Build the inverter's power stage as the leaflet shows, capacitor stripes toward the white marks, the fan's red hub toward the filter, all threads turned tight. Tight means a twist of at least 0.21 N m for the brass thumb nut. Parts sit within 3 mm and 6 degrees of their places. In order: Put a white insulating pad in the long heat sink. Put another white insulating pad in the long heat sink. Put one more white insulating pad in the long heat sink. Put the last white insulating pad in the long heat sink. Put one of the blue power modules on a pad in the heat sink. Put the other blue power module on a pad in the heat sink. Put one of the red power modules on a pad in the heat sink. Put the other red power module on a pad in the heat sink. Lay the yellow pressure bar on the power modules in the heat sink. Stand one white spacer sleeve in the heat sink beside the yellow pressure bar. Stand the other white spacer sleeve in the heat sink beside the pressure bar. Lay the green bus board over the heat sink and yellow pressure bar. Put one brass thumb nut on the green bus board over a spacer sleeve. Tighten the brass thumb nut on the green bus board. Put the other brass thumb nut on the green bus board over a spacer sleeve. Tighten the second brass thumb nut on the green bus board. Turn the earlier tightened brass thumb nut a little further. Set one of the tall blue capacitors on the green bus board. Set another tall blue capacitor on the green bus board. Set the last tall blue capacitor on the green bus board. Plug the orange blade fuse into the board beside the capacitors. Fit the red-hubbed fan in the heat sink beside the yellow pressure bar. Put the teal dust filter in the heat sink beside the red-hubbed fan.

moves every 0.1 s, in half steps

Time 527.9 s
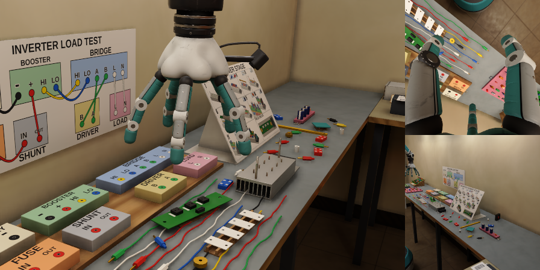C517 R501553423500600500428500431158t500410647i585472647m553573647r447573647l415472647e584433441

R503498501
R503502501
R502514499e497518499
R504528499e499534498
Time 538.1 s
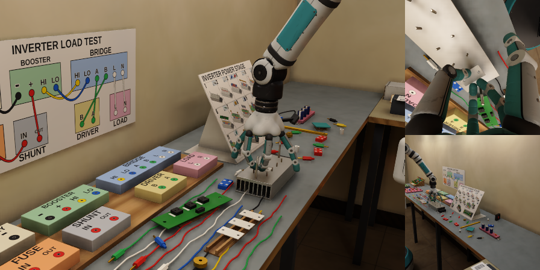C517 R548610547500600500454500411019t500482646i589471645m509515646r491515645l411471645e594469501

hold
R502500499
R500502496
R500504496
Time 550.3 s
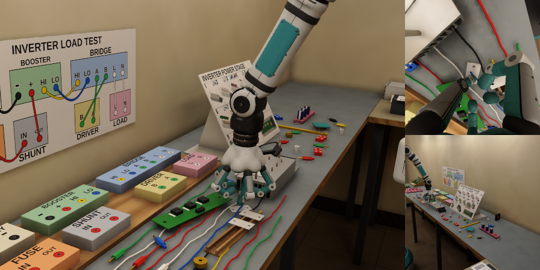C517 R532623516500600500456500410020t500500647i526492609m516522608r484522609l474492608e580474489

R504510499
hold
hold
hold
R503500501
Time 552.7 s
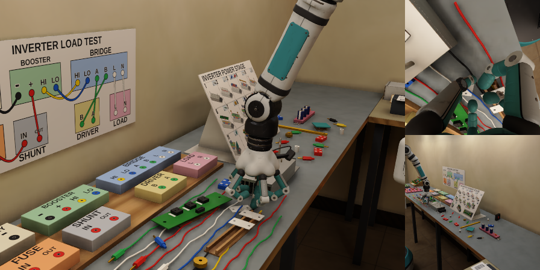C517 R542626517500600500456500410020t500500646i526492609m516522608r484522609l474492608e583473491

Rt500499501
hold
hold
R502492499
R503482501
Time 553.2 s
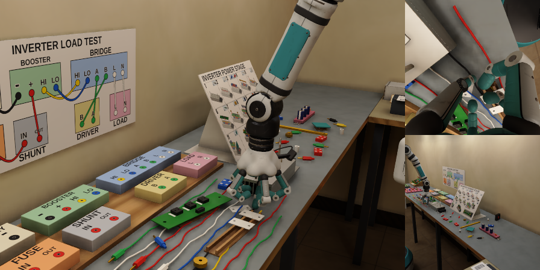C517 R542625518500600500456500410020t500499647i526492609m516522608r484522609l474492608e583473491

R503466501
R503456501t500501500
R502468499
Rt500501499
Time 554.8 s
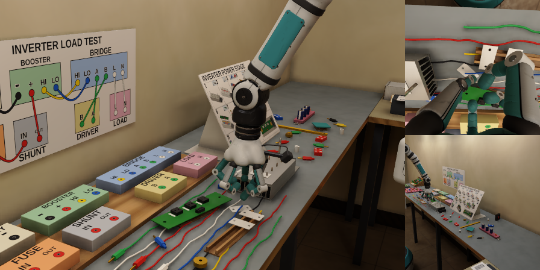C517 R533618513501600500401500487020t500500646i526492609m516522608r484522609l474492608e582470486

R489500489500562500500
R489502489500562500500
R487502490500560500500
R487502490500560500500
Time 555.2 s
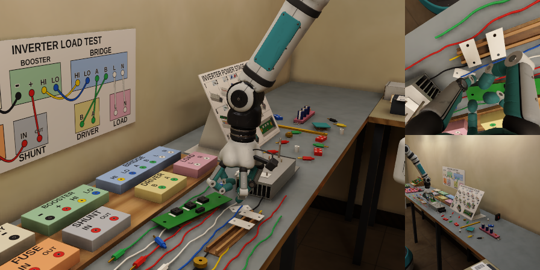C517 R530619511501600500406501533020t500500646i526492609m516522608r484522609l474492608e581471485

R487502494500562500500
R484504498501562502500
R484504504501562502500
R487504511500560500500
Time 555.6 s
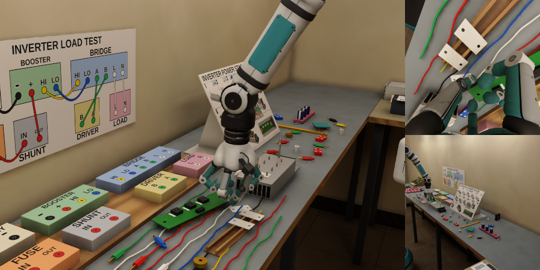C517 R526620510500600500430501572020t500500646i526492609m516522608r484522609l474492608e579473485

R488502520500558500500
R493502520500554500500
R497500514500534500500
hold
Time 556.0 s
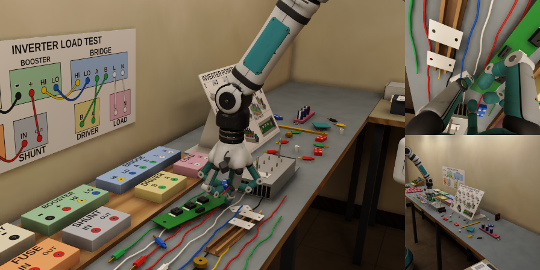C517 R524621513501600499459501591020t500500646i526492609m516522608r484522609l474492608e578476487

hold
hold
R502504499
R502510499501500502500
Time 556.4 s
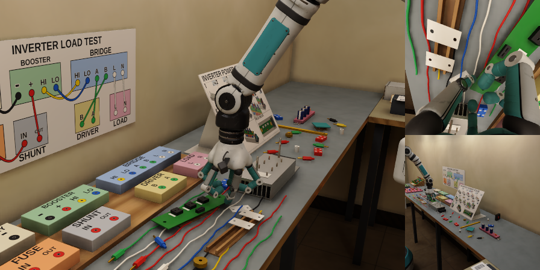C517 R524622514501600500461501592020t500500646i526492609m516522608r484522609l474492608e578476487

R502514499
R504514499
R502512499
R502510499
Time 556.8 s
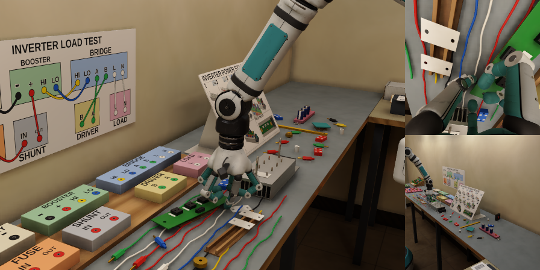C517 R524625514500600500461500592020t500500646i526492609m516522608r484522609l474492608e576478487

R502508499
R502506499
hold
R504500500
hold
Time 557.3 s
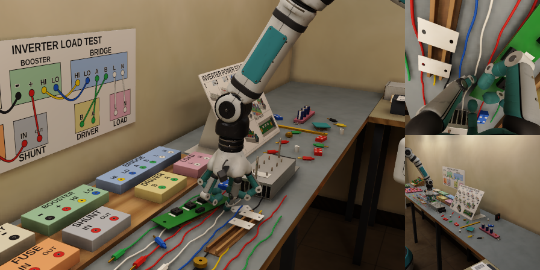C517 R524626514500600500461500592020t500501646i526492609m516522608r484522609l474492608e576479487

Rt500499501
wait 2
R507500502
R512500502t500498501
R516500502
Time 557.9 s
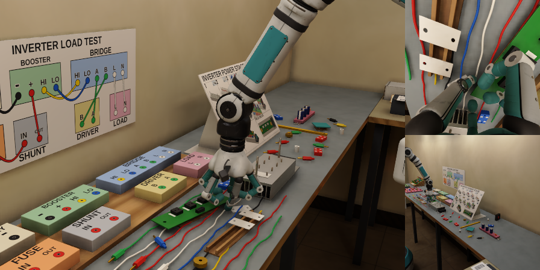C517 R525626514500600500461500592020t500501646i526492609m516522608r484522609l474492608e576479488

R518500502
R520500501
R522500500t500497502
R520500501
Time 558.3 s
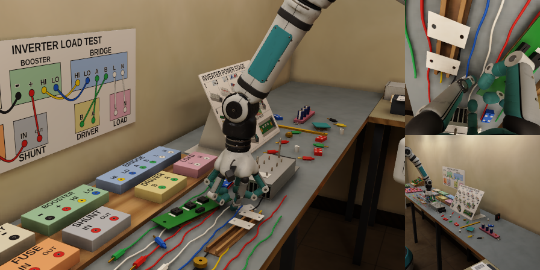C517 R528626514500600500461500592021t500501646i526492609m516522608r484522609l474492608e577478488

R520500501t500496502
R520500503
R522500502
R520500501
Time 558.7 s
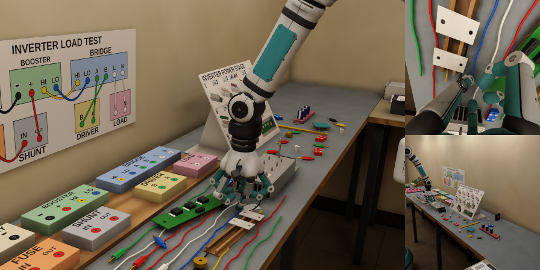C517 R532626515500600500461500592020t500500646i526492609m516522608r484522609l474492608e579476489

R520500501t500497502
hold
hold
R504494499t500496501
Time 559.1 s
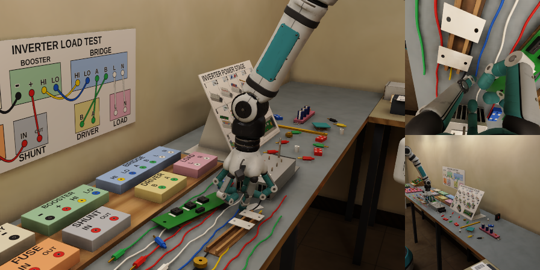C517 R533626515500600500461500592020t500500647i526492609m516522608r484522609l474492608e579476489

R501484497t500496502
R499468498t500499500
R502456499t500502499
R504468500t500503498
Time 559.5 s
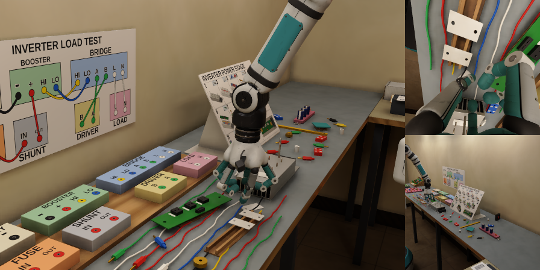C517 R533619515500600500461500592021t500498647i526492609m516522608r484522609l474492608e582472488

R503488501t500502499
hold
hold
R502488499
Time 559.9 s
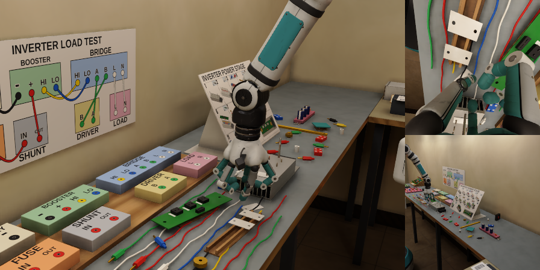C517 R533619515500600500461500592020t500500647i526492609m516522608r484522609l474492608e582471487

R502480499
R502474499
R504476499
R503484501
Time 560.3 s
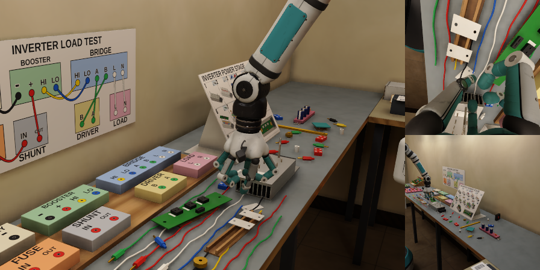C517 R533614515500600500461500592020t500500647i526492609m516522608r484522609l474492608e584468486

hold
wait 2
R504498499m500500501l500500501
Rt500487505i506498513m502503511r498503511l494498514
Rt500458510i531490533m512516531r488516530l469490533
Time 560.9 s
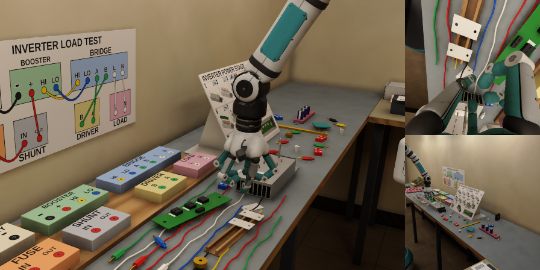C517 R533614515500600500461500592023t500497648i527491612m516522612r484522612l473491612e585468486

Rt500434506i565479530m527537537r473537537l438480532
Rt500429494i574476507m532545524r467545524l429477510
Rt500453491i555482488m522531508r477531508l446483490
Ri527491486l473491485
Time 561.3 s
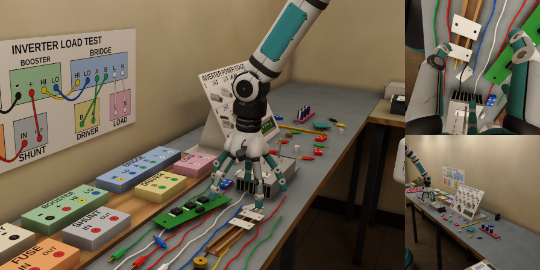C517 R533614515500600500461500592147t500418650i603467637m548566648r452566648l400467639e585468486

Rt500492496m505507498r495507498l488496490
Ri503499497
Rt500501499m500500499r500500499
Rt500506500m497496500r504495500
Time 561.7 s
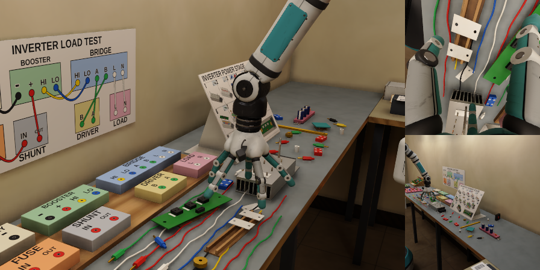C517 R533614515500600500461500592158t500411646i611464631m552572647r447572647l388464630e585468486

Rt500509500m495493500r505493500
Rt500510500m494492500r506492500
Rt500509500m494492500r506492500
Rt500507500m494492500r506492500
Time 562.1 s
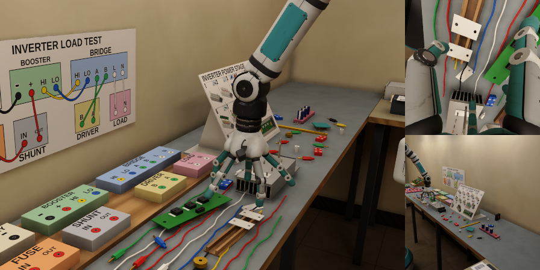C517 R533614515500600500461500592137t500424647i610465632m545562647r455562647l388463629e585468486

Rt500506500m494491500r506491500
Rt500506500m494491500r507491500
Rt500506500m494491500r507491500
Rt500507500m493491500r507491500
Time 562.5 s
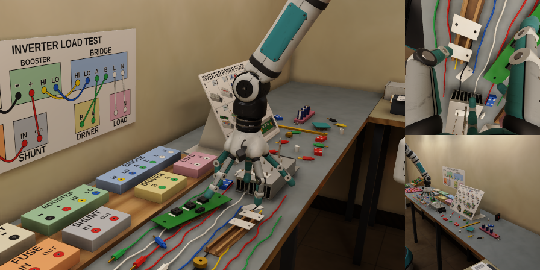C517 R533614515500600500461500592114t500432647i610465632m537551647r463551647l388463629e585468486

Rt500508500m493491500r506491500
Rt500508500m493491500r506491500
Rt500508500m493491500r507491500
Rt500508500m493491500r507491500
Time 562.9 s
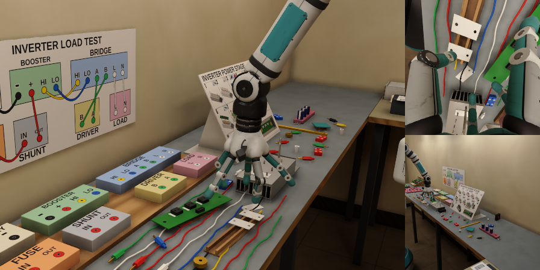C517 R533614515500600500461500592089t500442647i610465632m529540647r471540647l388463629e585468486

Rt500509500m493490500r507490500
Rt500510500m493490500r507490500
Rt500510500m493490500r507490500
Rt500511500m493491500r507491500
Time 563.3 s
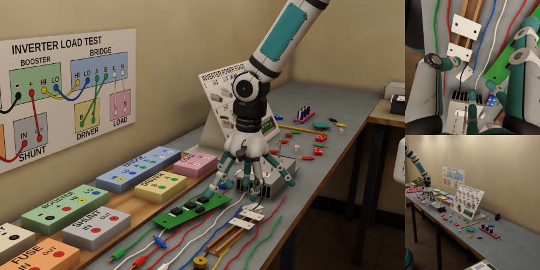C517 R533614515500600500461500592062t500454647i610465632m521529647r479529647l388463629e585468486

Rt500511500m496495500r504495500
Rt500511500m496495499r504495499
Rt500511500m498496500
Rt500511500m498497500r502497500
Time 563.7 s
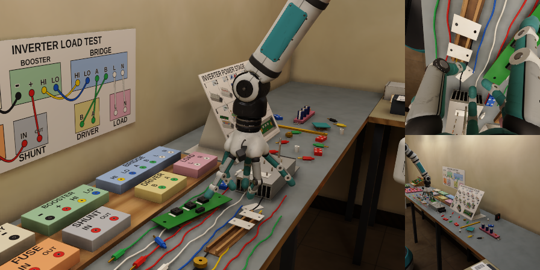C517 R533614515500600500461500592041t500468647i610465632m516522647r484522647l388463629e585468486

Rt500509496i502499498m494491496r506491496l501500501
Rt500501500i503499497m499499500r500499500l499500500
Rt500499500m501500500r499500500
Rt500512495i501499499m495493496r505493496l503501503
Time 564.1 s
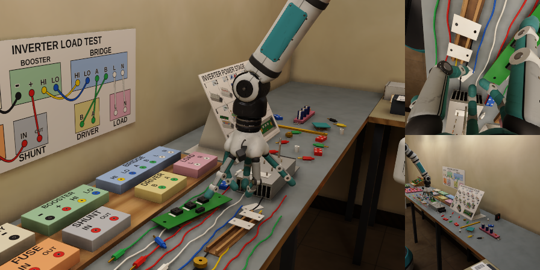C517 R533614515500600500461500592032t500474646i610465632m513518646r486518646l387463629e585468486

Rt500500501i503499497m501502501r499502501l501500501
Rt500501500m499500500r501500500
Rt500494503i503499497m504505502r496505502
R503498501501498502500i504499497r498503501
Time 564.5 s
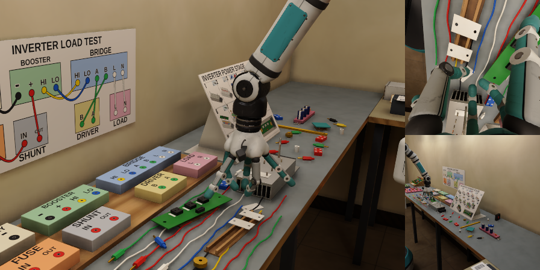C517 R533614515500600500461500592028t500477645i610464632m513518646r487518645l387463629e585468486

R512502508501496502500
R521508515500492500500i502500498r499501501
R525518520500484500500
R525522520500478500500
